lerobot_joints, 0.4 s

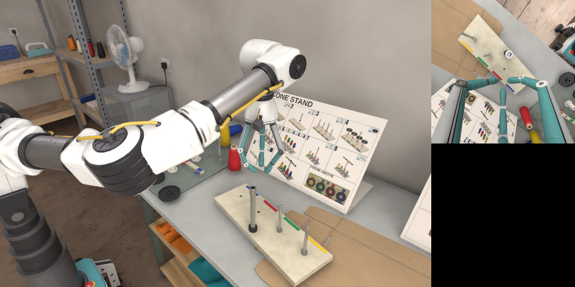R joints 109 71 -87 65 -93 105 78, 553 -564 192, 2 0 -100, -10 99 0, 23, tips 0 -18 199, 15 9 199, -16 9 199. Torso joints 283. Base. Camera 73 -961 630, 55 67 -50, 75 -66 -6
{"j1.pos": 109.0, "j2.pos": 70.7, "j3.pos": -86.8, "j4.pos": 64.9, "j5.pos": -93.1, "j6.pos": 105.1, "j7.pos": 78.0, "grip.pos": 13, "thumb_x.pos": 0.0, "thumb_y.pos": -18.4, "thumb_z.pos": 199.4, "index_x.pos": 15.4, "index_y.pos": 9.1, "index_z.pos": 199.1, "middle_x.pos": -15.7, "middle_y.pos": 9.1, "middle_z.pos": 199.3, "t1.pos": 283.0, "forward.pos": 0.0, "left.pos": 0.0, "turn_left.pos": 0.0}

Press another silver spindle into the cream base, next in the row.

{"j1.pos": 106.4, "j2.pos": 64.4, "j3.pos": -85.3, "j4.pos": 73.8, "j5.pos": -89.8, "j6.pos": 104.3, "j7.pos": 93.5, "grip.pos": 14, "thumb_x.pos": 0.0, "thumb_y.pos": -18.4, "thumb_z.pos": 199.4, "index_x.pos": 14.7, "index_y.pos": 8.7, "index_z.pos": 199.0, "middle_x.pos": -16.2, "middle_y.pos": 9.5, "middle_z.pos": 199.3, "t1.pos": 283.1, "forward.pos": 0.1, "left.pos": 0.0, "turn_left.pos": 0.0}
